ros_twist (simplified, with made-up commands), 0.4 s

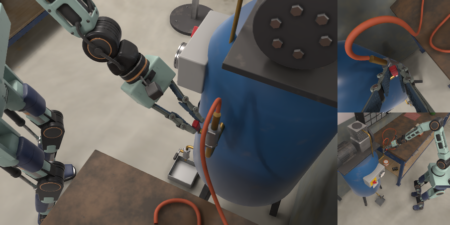R 566 -355 1022, 61 -27 -74, -72 -58 -38, 20. Camera 414 -769 1628, 14 59 -80, 98 -20 2

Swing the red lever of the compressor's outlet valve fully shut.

twist: {linear: {x: -0.015, y: -0.023, z: -0.022}, angular: {x: 0.48, y: -0.23, z: -0.49}}
gripper: {position: 0.000}
